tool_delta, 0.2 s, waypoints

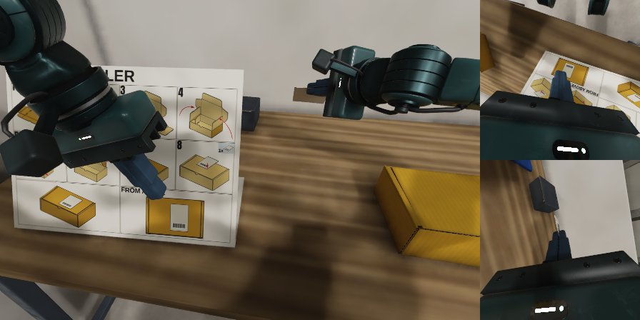R 154 166 480, -30 37 88, 10 -90 42, 0. L -113 213 228, 31 95 9, -95 30 13, 0. Base. Head 2 36. Camera 369, 0 59 81, 100 0 0

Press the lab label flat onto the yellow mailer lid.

R499500500500500500499 L500499500500500500500 B496489488
